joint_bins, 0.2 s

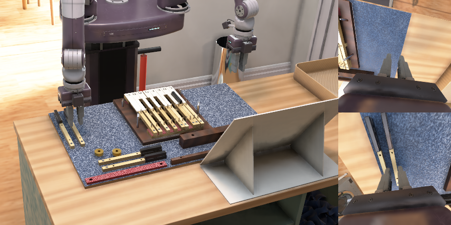R joints 19 33 36 92 0 19 -19, 410 -310 920, 0 0 -100, 0 100 0, 21. L joints 18 19 31 104 1 27 -19, 393 296 1008, 0 0 -100, 1 100 0, 21. Torso joints 806. Base. Camera 1899 -732 1919, -76 39 -53, 42 91 6

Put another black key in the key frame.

128 136 130 123 128 124 127 57 128 128 128 128 128 128 128 57 128 128 128 128
